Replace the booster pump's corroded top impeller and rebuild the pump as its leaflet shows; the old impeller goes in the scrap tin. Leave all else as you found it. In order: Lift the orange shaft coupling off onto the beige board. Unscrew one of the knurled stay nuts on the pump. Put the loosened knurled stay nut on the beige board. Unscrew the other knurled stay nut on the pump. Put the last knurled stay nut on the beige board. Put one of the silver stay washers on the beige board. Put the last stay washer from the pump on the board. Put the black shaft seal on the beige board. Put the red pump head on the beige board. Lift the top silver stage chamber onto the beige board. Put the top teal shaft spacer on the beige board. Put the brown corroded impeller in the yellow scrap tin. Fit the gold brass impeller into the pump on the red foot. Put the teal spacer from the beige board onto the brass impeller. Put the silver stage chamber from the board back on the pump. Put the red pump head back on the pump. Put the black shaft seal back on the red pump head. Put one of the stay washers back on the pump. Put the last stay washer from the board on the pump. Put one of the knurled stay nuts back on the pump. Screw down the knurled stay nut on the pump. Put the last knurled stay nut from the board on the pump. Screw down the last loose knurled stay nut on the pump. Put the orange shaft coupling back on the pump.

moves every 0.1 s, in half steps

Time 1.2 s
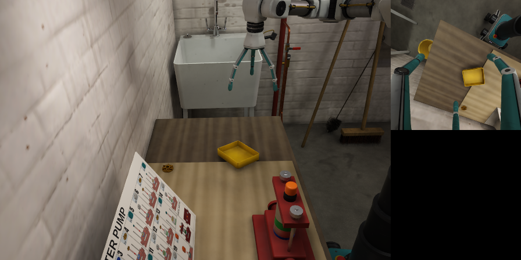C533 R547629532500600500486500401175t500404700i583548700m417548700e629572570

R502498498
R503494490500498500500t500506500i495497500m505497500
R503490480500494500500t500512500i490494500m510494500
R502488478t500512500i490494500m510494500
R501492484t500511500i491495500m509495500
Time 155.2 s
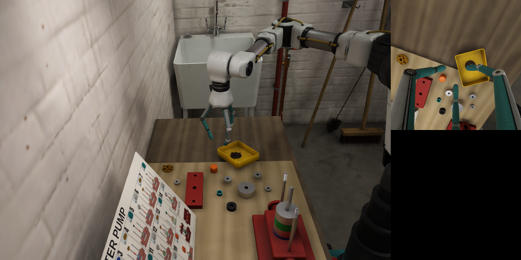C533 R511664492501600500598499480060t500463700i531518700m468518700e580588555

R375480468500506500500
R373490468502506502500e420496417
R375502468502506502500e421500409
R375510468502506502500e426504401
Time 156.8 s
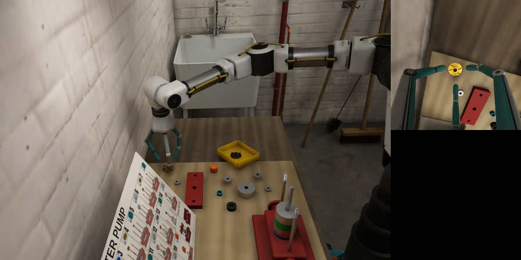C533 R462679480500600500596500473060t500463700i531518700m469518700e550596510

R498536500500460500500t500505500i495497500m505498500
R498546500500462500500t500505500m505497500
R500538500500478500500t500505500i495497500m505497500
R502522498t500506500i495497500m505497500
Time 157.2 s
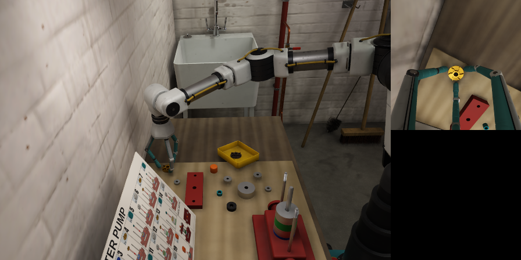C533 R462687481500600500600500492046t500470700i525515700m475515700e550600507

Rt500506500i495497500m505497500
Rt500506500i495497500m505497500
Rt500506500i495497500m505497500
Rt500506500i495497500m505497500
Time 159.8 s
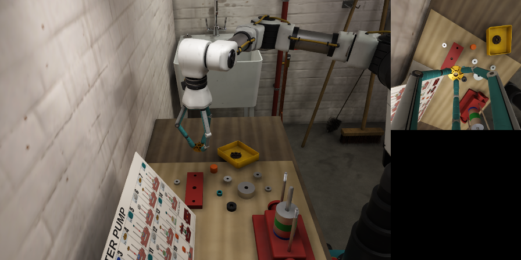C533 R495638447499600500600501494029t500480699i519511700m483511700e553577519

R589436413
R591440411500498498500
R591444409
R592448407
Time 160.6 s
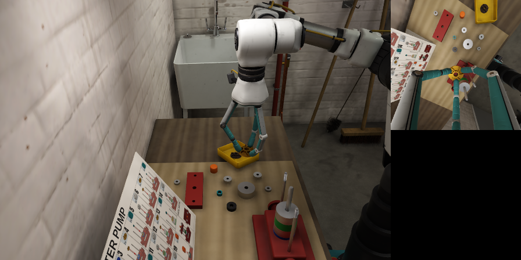C533 R527620416499600500600501495029t500480699i520511700m483511700e551563504

R598474404500498498500
R596486404
R594504407e494484424
R579528423e494498438
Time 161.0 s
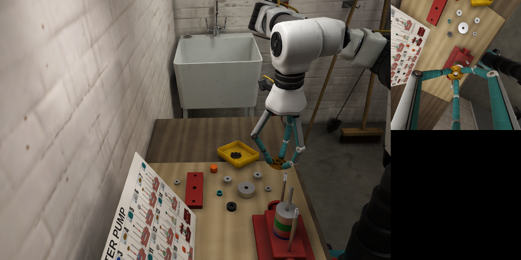C533 R544619399500600500600500496029t500480699i519511700m483511700e550559491

R560550443e492512458
R536558467
R515552484
R507532495
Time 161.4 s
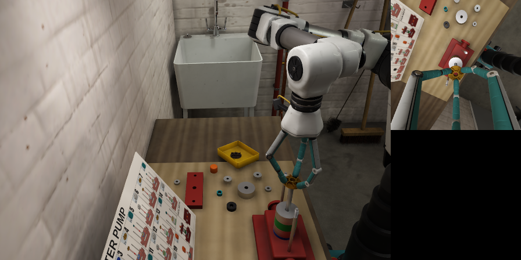C533 R550629394500600500600500496029t500480699i520511700m483511700e549561485

R502514498
hold
hold
R500504498
R500508498
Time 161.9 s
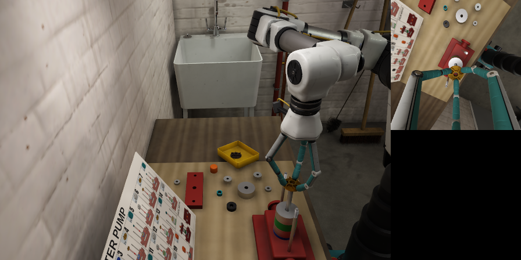C533 R550630394500600500600500496029t500480699i520511700m483511700e548562485

R502514498
R502516498
R502524498
R500530498
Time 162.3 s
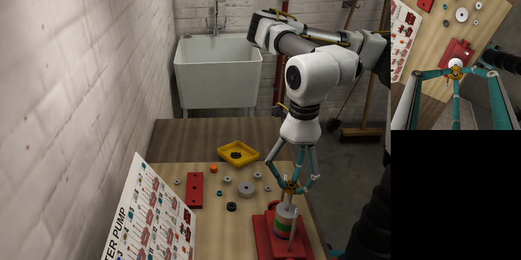C533 R550633394500600500600500496029t500480699i519511700m483511700e548564485

R502540498
R503544496
R503548496
R503548496
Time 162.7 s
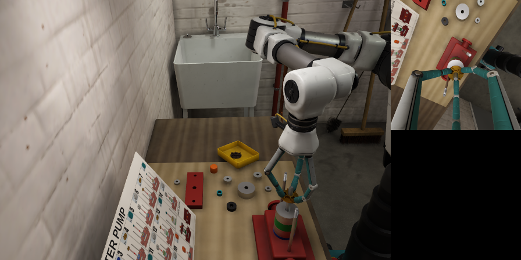C533 R550641394500600500600500496029t500481699i520511700m483512700e547569485

R502548498
R502548498
R502538498
R502528498e498514500
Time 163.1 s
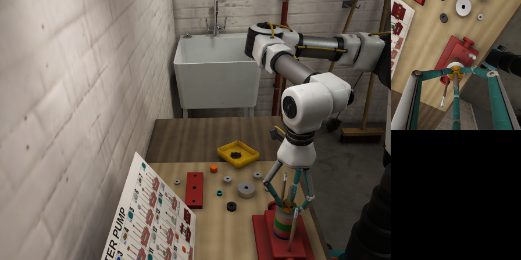C533 R550649394500600500600500496029t500481699i520511700m483512700e546574485

R502514498e500502502
hold
hold
hold
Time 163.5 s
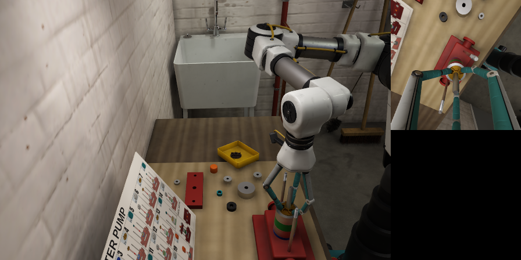C533 R550651394500600500600500496029t500481699i520511700m483512700e546574485

Rt500515495i479489492m519487492
Rt500505498i490495496m508494496
Rt500494500i502502499m496501499
R502494498t500490501i506504500m492503500
R500478498t500489501i508505501m491504501
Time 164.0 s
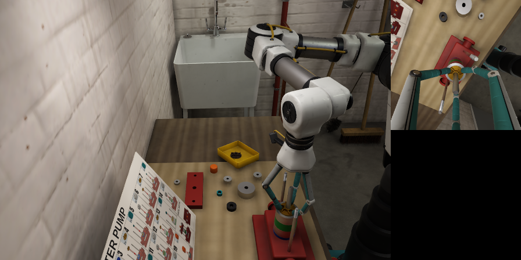C533 R550651394500600500600500496036t500475699i521512699m480512699e546574485

R500458498t500495501i505503501m494503501
R503428496i501501500m499501500
R502402498t500501500
R502390498
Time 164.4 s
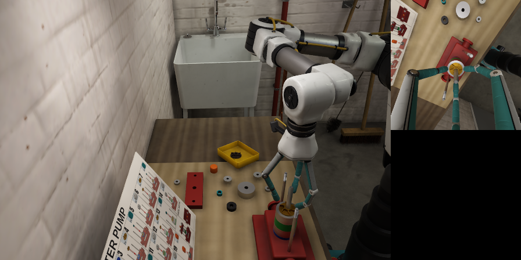C533 R550640394500600500600500496047t500470700i526515700m474515700e547568485

R497394504
R485418518e512458516
R470446538
R449480565
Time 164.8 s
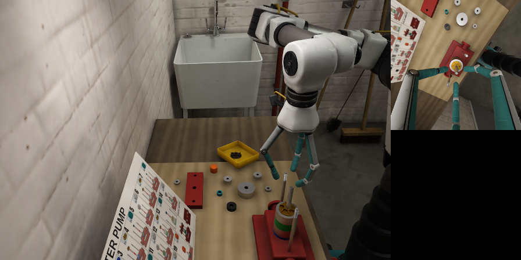C533 R548626395500600500600500496046t500470700i526515700m475515700e549561488

R434508583
R425534593
R425548593
R427560590e512542577
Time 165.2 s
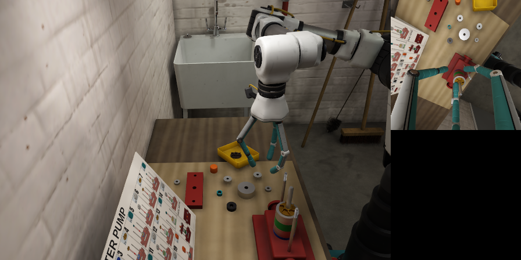C533 R535629412501600499600499496046t500470700i526515700m475515699e550566502

R430566586
R432574582
R437580579
R439586575
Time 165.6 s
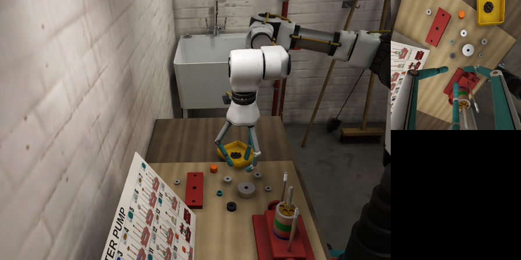C533 R524640426501600499600499496046t500470700i526515700m475515699e552574514

R444594572
R450600563
R455606556e511556530
R465610543e509554522
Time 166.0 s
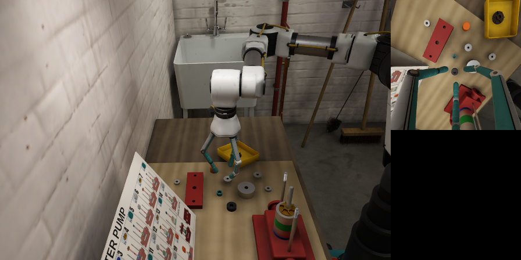C533 R512660440501600500600499496046t500470700i526515700m475515699e554585521

R475608532e508554515
R487592518e505548507
R495566507
R500536500
